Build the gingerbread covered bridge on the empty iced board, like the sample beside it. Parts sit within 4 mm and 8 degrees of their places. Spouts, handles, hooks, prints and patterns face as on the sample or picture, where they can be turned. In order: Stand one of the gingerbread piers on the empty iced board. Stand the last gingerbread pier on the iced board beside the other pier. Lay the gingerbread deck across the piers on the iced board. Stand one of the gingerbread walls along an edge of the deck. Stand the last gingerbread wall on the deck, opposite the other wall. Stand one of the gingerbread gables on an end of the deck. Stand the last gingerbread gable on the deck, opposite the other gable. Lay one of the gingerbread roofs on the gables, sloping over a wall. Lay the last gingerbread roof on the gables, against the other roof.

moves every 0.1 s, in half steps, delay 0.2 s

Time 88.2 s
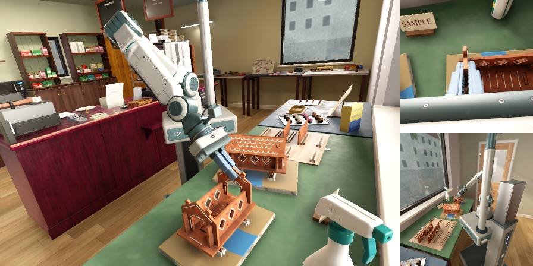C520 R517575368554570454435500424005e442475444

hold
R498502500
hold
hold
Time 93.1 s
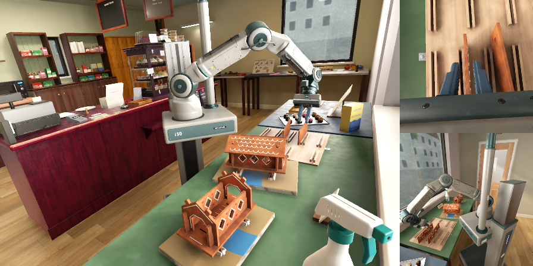C520 R612584487467582453418500558020e561487494

R498508498
R496518499
R495534495
R494542493
R495538495
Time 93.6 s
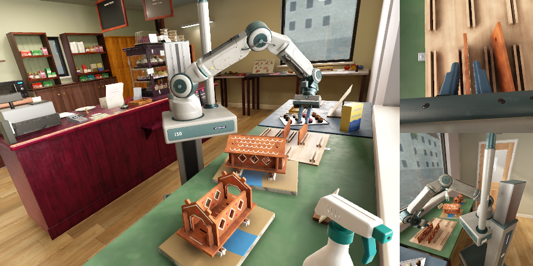C520 R611586487467582454418499558020e562488493

R497526496
R500514498
R500508498500502500486
hold
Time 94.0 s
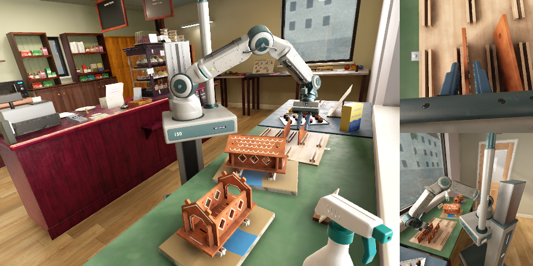C520 R611593486467582454418499558020e563492493

hold
R498500498
hold
R500500500500500498497
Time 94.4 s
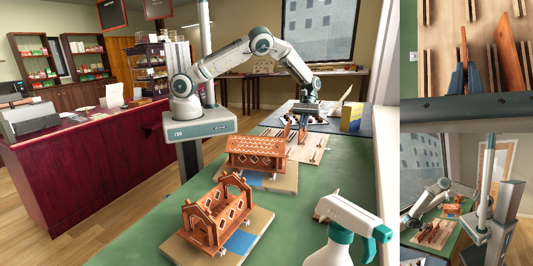C520 R611594486466582454419499558005e564492493

R500500500
hold
R500500500500500500508
hold
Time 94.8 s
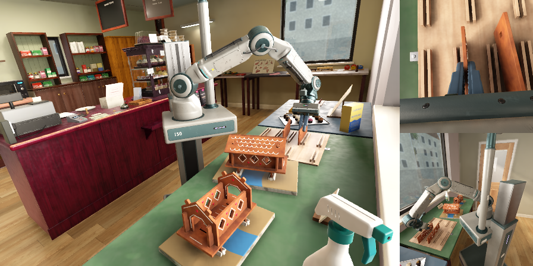C520 R610594486467582453419500558005e564492493

hold
R500484500
R498466498
R487438486501500504500e476462482
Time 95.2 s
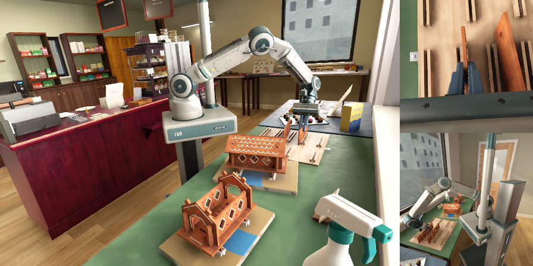C520 R611594486467582454419500558005e564492493

R474422473503500505500
R456418454504502509500
R443422440505502513500
R435426432507502515500
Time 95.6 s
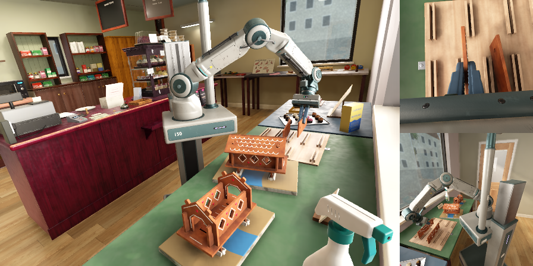C520 R607581482465582455419498558005e559485490

R435428430507502515500
R432432428507502515500
R430438426507504515500
R427446423507504515500
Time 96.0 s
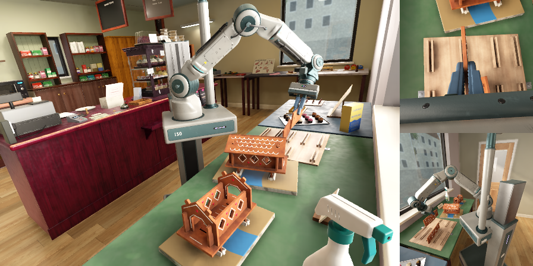C520 R594566468456580459420487559005e548473482

R424454419507502517500
R423462420509502516500
R422468416509502516500
R420476416509504516500
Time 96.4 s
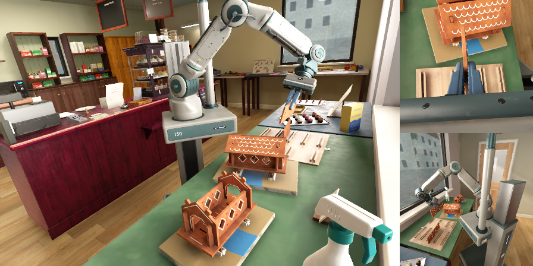C520 R579556452447577464423475559005e537465476

R422482416509502516500
R421486414509502516500
R419488414509502516500
R419492414511504516500
